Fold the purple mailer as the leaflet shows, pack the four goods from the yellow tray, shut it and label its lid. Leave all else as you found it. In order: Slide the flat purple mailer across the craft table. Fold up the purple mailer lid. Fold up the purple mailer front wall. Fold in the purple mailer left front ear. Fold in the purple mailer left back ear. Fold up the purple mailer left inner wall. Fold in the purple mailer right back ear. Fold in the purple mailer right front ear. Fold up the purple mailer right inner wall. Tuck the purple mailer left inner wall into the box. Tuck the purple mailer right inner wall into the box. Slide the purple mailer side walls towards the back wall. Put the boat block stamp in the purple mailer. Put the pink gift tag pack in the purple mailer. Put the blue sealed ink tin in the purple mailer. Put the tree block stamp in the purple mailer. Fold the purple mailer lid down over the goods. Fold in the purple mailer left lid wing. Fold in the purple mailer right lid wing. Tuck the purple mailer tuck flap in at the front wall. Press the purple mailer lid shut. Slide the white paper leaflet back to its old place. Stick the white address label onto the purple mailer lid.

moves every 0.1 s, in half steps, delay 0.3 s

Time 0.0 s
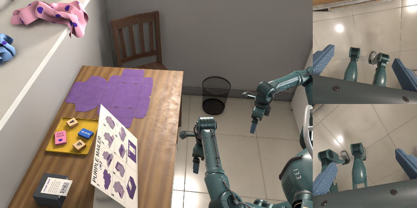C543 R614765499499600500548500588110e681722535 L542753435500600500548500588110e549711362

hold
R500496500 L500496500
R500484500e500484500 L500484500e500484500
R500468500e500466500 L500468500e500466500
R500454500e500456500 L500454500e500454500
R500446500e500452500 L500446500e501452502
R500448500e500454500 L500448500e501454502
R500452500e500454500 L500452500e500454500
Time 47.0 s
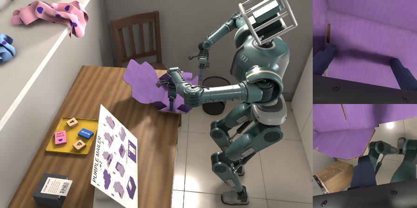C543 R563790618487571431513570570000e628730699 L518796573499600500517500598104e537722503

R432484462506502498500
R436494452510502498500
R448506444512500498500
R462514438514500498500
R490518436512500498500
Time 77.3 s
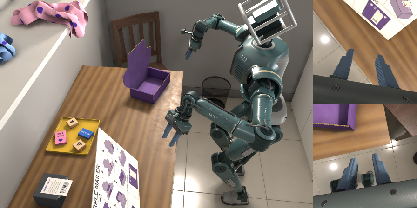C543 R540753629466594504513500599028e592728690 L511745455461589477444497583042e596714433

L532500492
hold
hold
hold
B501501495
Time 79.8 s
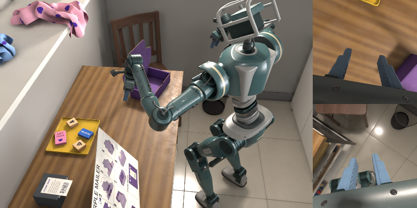C543 R587753659479594527579500561028e665728667 L456744533473596501504500600050e500720466

B504507471
B503505481
hold
hold
hold
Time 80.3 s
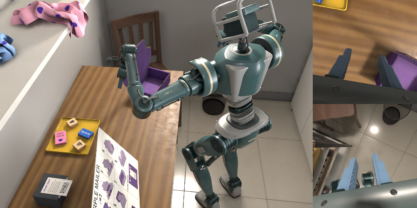C543 R597753661483594530587500549028e676728655 L449744555473596505519500598050e481720484

hold
hold
L468524459500482500504
L437546420500462500507
L422558400500454500500
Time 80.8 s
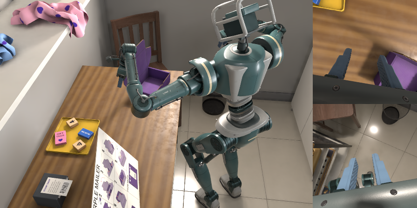C543 R598753661484594530588500548028e677728654 L449744556473596505519500598050e480720486

L422556402500454500504e529518469
L424554401500454500500
L424554404500454500504
L423558401499454502500
L422556402499454502503
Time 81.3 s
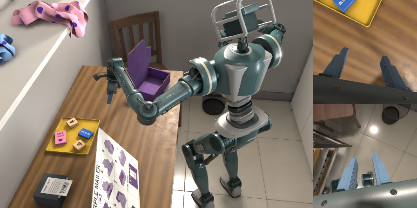C543 R598753661484594530588500548028e677728654 L432756535473596496485500599061e486723478

L422556402499454502500
L424556404502454501504e482502519
L424556404502454501500
L428552411499458502500
L455530446499472502500
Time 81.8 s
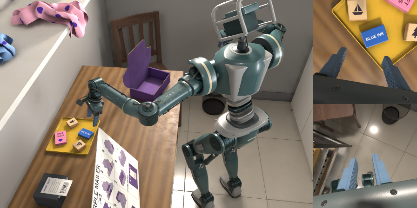C543 R598753661484594530588500548028e677727654 L411771509478596485446501584072e487723477

L482510480
hold
hold
hold
hold
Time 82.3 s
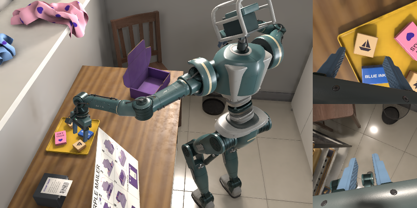C543 R598753661484594530588500548028e677728654 L400780494482596480427500568072e481721484

L488534489
L478566479500502500500
L480570483
L490554493499500502488
L498530499
L500510500
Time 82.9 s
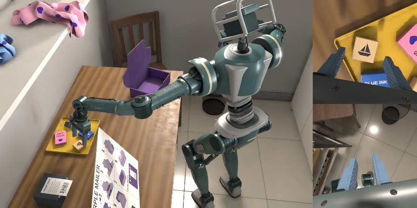C543 R598753661484594530588500548028e677728654 L397787492482596480427500568072e479721486

hold
L500500500500500500488
hold
hold
hold
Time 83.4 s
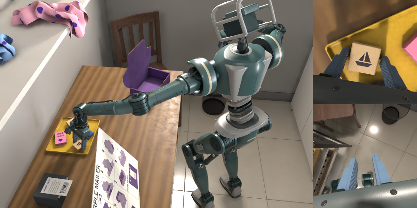C543 R598753661484594530588500548028e677728654 L396794492481596480427500568060e477720489

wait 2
L509454501501502498500
L521414508501504498500
L544416531502516501500
L566442562499530502500e548520443
L581464586499542502500e550520447
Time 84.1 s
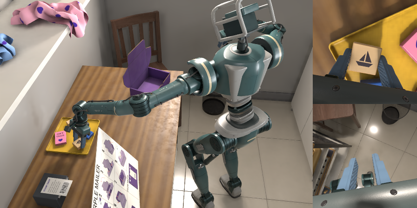C543 R597753661484594530588500548028e677728654 L397788492481596480428500569050e478720488

L591478600499548502500e546516457
L597486604500552500500e535510468
L598488607500552500500e525506479
L598488607500552500500e513500489
L598488610500552500500e506502495
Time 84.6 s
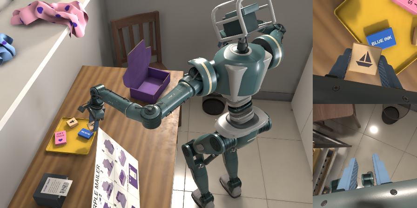C543 R598753661484594530588500548028e677728654 L417776511474596487454499589050e490724474

L599488608500552500500e496498502
L598488610500554500500e485492511
L597490609501550498500e470494528
L596490613501548498500e458488538
L589492616500540500500e441482561
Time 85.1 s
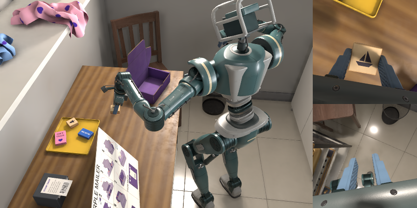C543 R598753661484594530588500548028e677728654 L442772538469595500499500600050e493725471

L582496623500532500500
L571498627501522498500
L564502630501516498500
L558502632500510500500
L555502633500508500500
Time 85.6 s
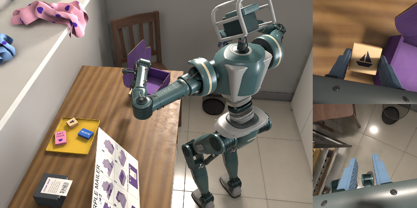C543 R597753661484594530588500548028e677728654 L465770568470595511534500594050e481721484

L555502633501506498500e471470657
L554504630501506498500e489472649
L539524614501506498500
L520554588
L501580557502504501500
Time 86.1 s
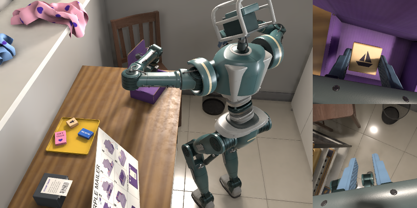C543 R597753661484594530588500548028e677728654 L481771602472595513542500591050e466712523

L486592529502502501500
L480584510
L486566502
L493538500e500510503
L497514500500500500511
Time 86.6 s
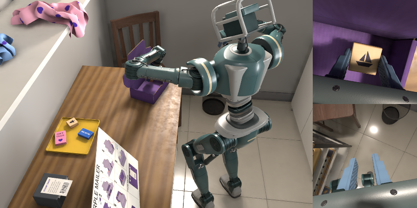C543 R598753661484594530588500548028e677728654 L484788620472595513544501590050e468715547

hold
hold
hold
hold
hold
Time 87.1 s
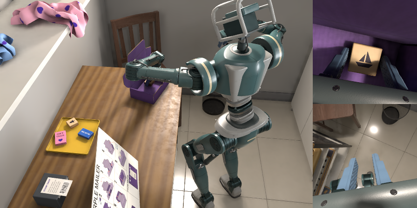C543 R597753661484594530588500548028e677728654 L482795620472595513544500590061e468718548

hold
hold
L498500499
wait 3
L505460496
L511420491
L516394474
L511396454500500500503e494458447
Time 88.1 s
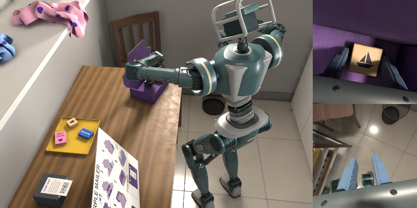C543 R598753661484594530588500548028e677728654 L482794619472595513544501590061e468718548

L487428419500498500500
L462466389499496502500
L448492374499496502500
L445496374499496502500
L444498372499496502500
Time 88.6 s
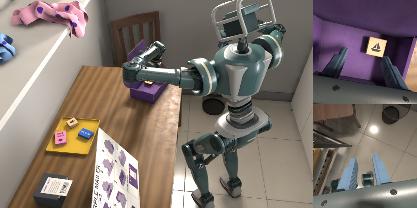C543 R598753661484594530588500548028e677728654 L482771606472595514544500590064e467710535

L445498374499496502505
L437500379500492503500
L428500384499490504508
L414504394499486504500e568530416
L401506404500482507505e555528441
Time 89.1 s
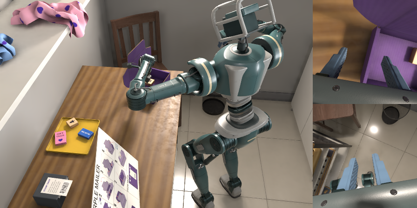C543 R597753661484594530588500548028e677728654 L467770574470594513540500592069e474717495

L390510416500476507500
L385512420499474509506
L382512425500474510500e506500495
L382512428502474511505e499502502
L382512428501474513500e491502509
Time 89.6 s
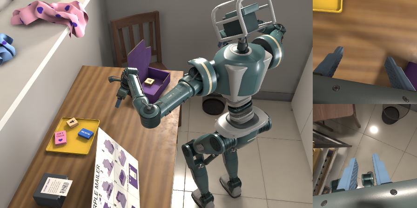C543 R598753661484594530588500548028e677728654 L442772548464593508525501597083e489724475

L382512428499474512506e484498516
L382512428500474510500e475494524
L383510430502474511505e466492534
L381510429502472511500
L383510430500474510506
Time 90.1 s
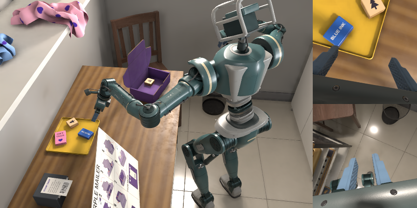C543 R597753661484594530588500548028e677728654 L411775529455589499502502600096e489724475

L391510436500476510500
L397510441500476510500
L424506458500482510500
L463500483
hold
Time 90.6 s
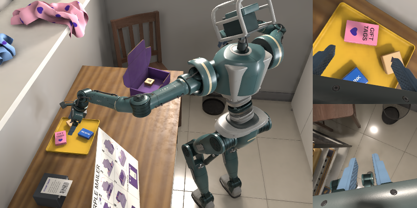C543 R597753661484594530588500548028e677728654 L381779510450586489478500598107e479720487

L499498504
hold
hold
hold
L499500504
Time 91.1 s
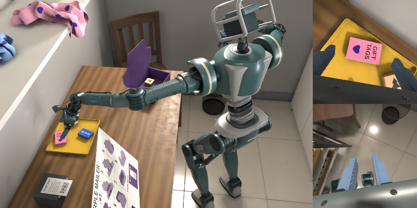C543 R598753661484594530588500548028e677728654 L374779506447584485473500596107e474718496

hold
hold
hold
L485536497
L472566495
L476570495
